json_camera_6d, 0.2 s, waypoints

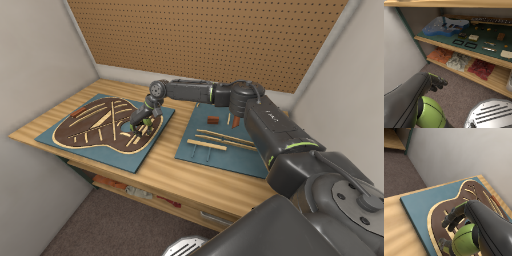R -211 23 635, 1 71 71, -98 14 -12, 19, tips 15 30 125, 24 64 125, 6 65 125, -10 40 66, -22 39 60. L -254 515 419, 37 57 74, 58 47 -66, 96, tips 15 12 123, 21 -106 124, 4 -106 125, -13 -107 122, -28 -104 102. Base. Head -29 46. Camera 1432, 0 -70 -72
{"right": {"position": [-0.211, 0.023, 0.635], "rotation": [0.184, 0.692, -0.698, -0.983, 0.136, -0.125], "gripper": 0.019, "thumb": [0.015, 0.030, 0.125], "index": [0.024, 0.064, 0.125], "middle": [0.006, 0.065, 0.125], "ring": [-0.010, 0.040, 0.066], "little": [-0.022, 0.039, 0.060]}, "left": {"position": [-0.254, 0.515, 0.419], "rotation": [0.721, -0.676, 0.155, 0.585, 0.473, -0.659], "gripper": 0.096, "thumb": [0.015, 0.012, 0.123], "index": [0.021, -0.106, 0.124], "middle": [0.004, -0.106, 0.125], "ring": [-0.013, -0.107, 0.122], "little": [-0.028, -0.104, 0.102]}, "base": [0.000, 0.000, 0.000], "head": [-0.500, 0.798]}

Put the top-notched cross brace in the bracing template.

{"right": {"position": [-0.160, 0.022, 0.634], "rotation": [0.318, 0.666, -0.675, -0.948, 0.232, -0.218], "gripper": 0.019, "thumb": [0.015, 0.030, 0.125], "index": [0.024, 0.064, 0.125], "middle": [0.006, 0.064, 0.125], "ring": [-0.010, 0.040, 0.066], "little": [-0.021, 0.038, 0.059]}, "left": {"position": [-0.254, 0.515, 0.419], "rotation": [0.721, -0.675, 0.155, 0.585, 0.474, -0.658], "gripper": 0.096, "thumb": [0.015, 0.012, 0.123], "index": [0.021, -0.106, 0.124], "middle": [0.004, -0.106, 0.125], "ring": [-0.013, -0.107, 0.122], "little": [-0.028, -0.104, 0.102]}, "base": [0.000, 0.000, 0.000], "head": [-0.498, 0.797]}
